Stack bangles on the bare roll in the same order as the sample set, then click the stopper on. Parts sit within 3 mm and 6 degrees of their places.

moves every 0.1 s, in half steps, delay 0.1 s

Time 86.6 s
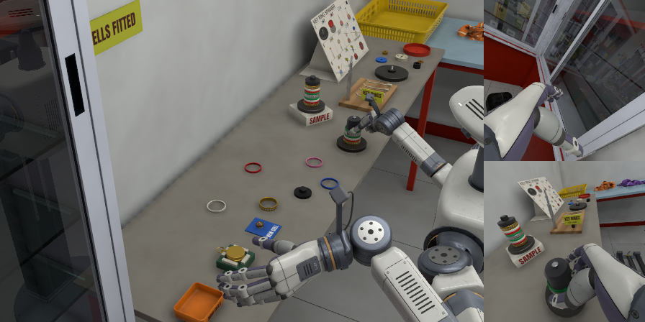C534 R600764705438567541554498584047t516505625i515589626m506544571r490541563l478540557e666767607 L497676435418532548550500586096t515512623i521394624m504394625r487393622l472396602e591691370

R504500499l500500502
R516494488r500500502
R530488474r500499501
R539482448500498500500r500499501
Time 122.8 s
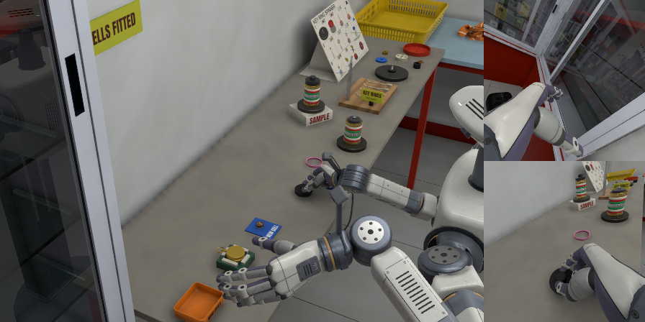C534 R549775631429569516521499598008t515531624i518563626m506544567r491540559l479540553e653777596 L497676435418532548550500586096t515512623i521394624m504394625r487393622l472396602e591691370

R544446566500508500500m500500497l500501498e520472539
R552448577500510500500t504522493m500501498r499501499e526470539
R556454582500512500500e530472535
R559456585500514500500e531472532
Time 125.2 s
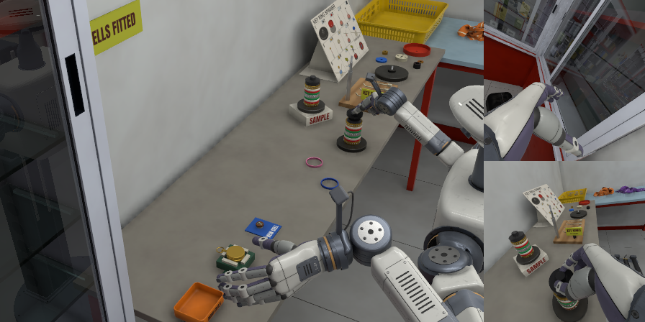C534 R599746705439569540554498584009t517531624i518563626m506546562r490543556l478542551e672754618 L497676435418532548550500586096t515512623i521394624m504394625r487393622l472396602e591691370

R501512499t504521493
R501512499
R500512500
hold
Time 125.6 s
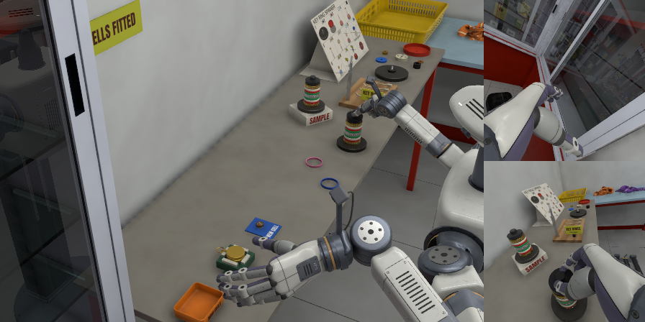C534 R600749705439569540554498584009t517531624i518563626m506546562r490543556l478542551e672755617 L497676435418531548550500586096t515512623i521394624m504394625r487393622l472396602e591691370

hold
hold
R499508499
R499514499
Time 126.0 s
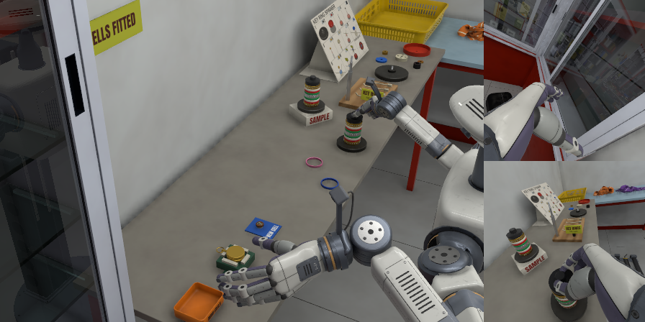C534 R600750705439569540554498584009t518531624i518563626m506546562r490543556l478542551e672755616 L497676435418531548550500586096t515512623i521394624m504394625r487393622l472396602e591691370

R499520499
R499524499
R497530500
R497534500
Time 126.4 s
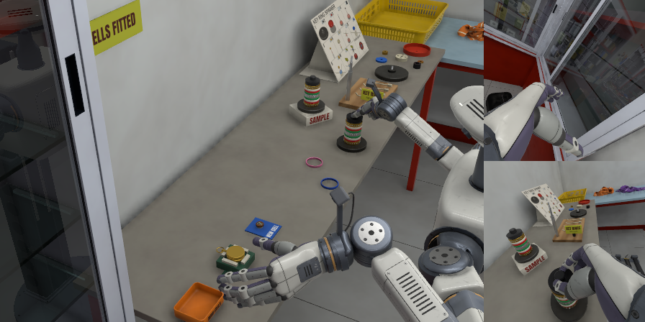C534 R600750705439568541554497584008t520531624i518564626m506546562r490543556l478542551e673756616 L497676435418531548550500586096t515512623i521394624m504394625r487393622l472396602e591691370

R497538500
R497542500t497521492
R496542501
R496542501
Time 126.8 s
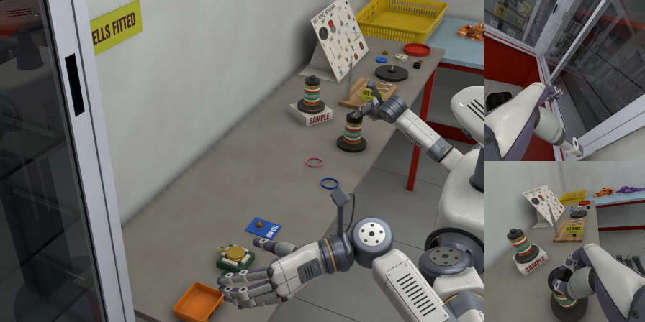C534 R600751705438566542554496584008t521532624i519564626m506546562r490543556l478542551e673757615 L497676434418531548550500586096t515512623i521394624m504394625r487393622l472396602e591691370

hold
R497542503
R497540503
R497528503
R497514503
R497502503e501488510
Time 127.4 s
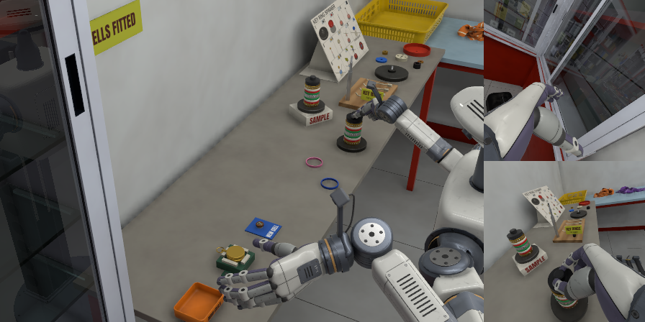C534 R600751705439567542554496584008t521532624i519564626m506546562r490543556l478542551e673757615 L497676434418531548550500587096t515512623i521394624m504394625r487393622l472396602e591691370

R499494501
R500494500
hold
hold
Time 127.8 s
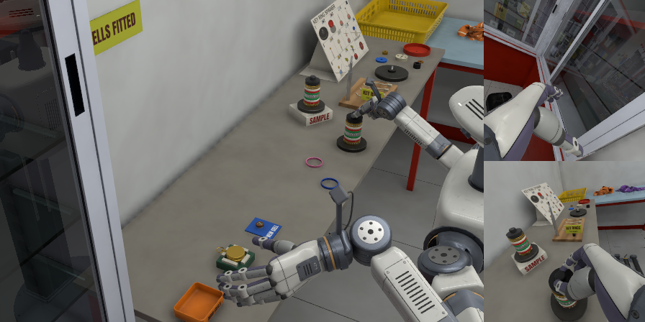C534 R600750705439569540554498584008t518532624i518564626m506546562r490543556l478542551e673755616 L497676435418532548550500586096t515512623i521394624m504394625r487393622l472396602e591691370

R499496499
R499494499
Rt502521493
hold
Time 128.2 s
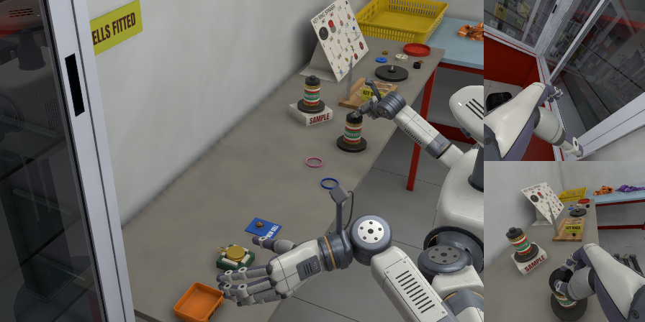C534 R599750705440569540554499584008t517532624i517564626m506546562r490543556l478542551e672755617 L497676436418532548550500586096t515512623i521394624m504394625r487393622l472396602e591691370

hold
R501498499t501511497i500488497
Rt500500499i500500501
R500500497t500498500i500502500
R501500499t500496500i501504500
R507490496t500490500i501509499m500499503r500499502l500499501
R517478489t499489500i500510499m500498507r500500504l501498505
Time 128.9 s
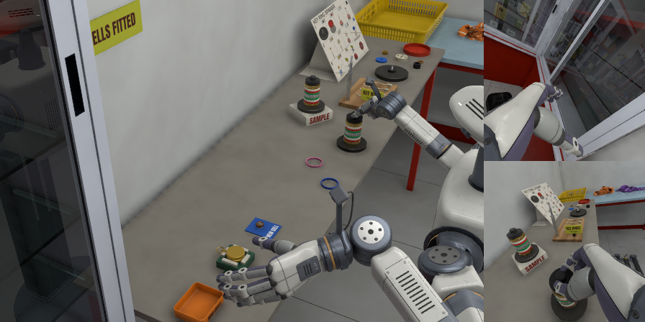C534 R600749705439568540554498584012t517529624i517567626m506546562r490543556l478542551e672755616 L497676435418531548550500586096t515512623i521394624m504394625r487393622l472396602e591691370

R533466479t498492500i498506499m500498507r500499504l500499503
R549458470m500499507r500497504l501498505
R560454462m500500505r500498504l500499504
R566454459r500499505l501499504e541500480
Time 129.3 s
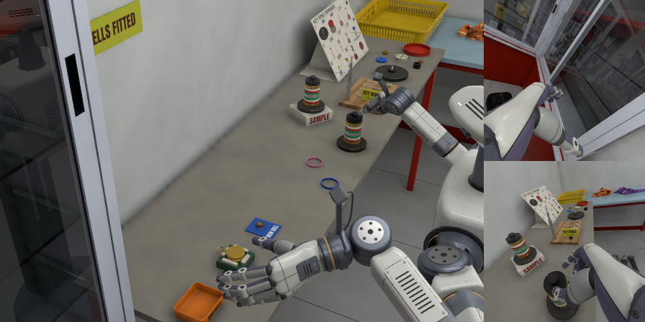C534 R606743701439568540554498584026t516519624i516576625m506543570r490541561l478540555e677755615 L497676435418532548550500586096t515512623i521394624m504394625r487393622l472396602e591691370

R567458457m500500502e539504477
R564462460m500500501e532506478
R552472467r500500501e522508482
R536480477
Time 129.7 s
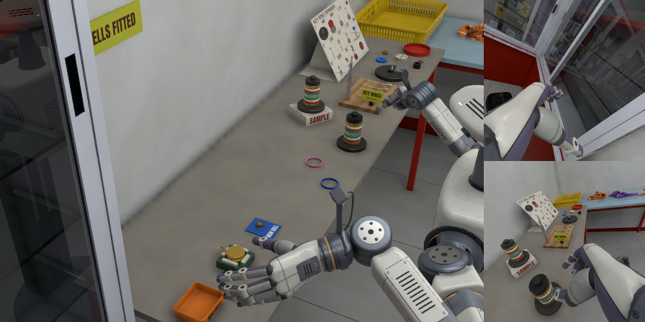C534 R620734692439568540554498584026t515518624i515576625m506543574r490540565l479539559e685756611 L497676435418531548550500586096t515512623i521394624m504394625r487393622l472396602e591691370

R519492488
hold
R501500501
hold
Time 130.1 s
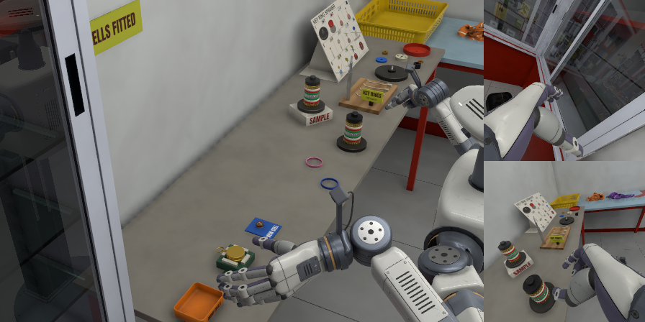C534 R625731689439569540554498584026t515518624i515576625m506543574r490540566l479539559e686757609 L497676435418531548550500586096t515512623i521394624m504394625r487393622l472396602e591691370

hold
hold
hold
hold
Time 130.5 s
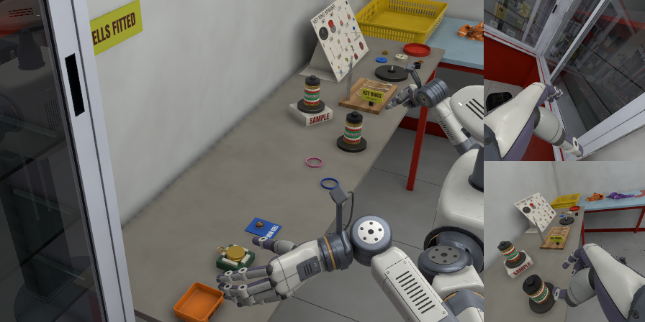C534 R625731689439569540554498584026t515518624i515576625m506543574r490540566l479539559e686757609 L497676435418531548550500586096t515512623i521394624m504394625r487393622l472396602e591691370

hold
hold
hold
hold
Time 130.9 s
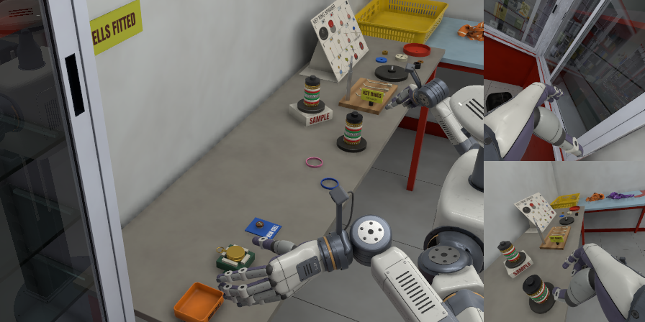C534 R625731689439569540554498584026t515518624i515576625m506543574r490540566l479539559e686757609 L497676435418531548550500586096t515512623i521394624m504394625r487393622l472396602e591691370

done
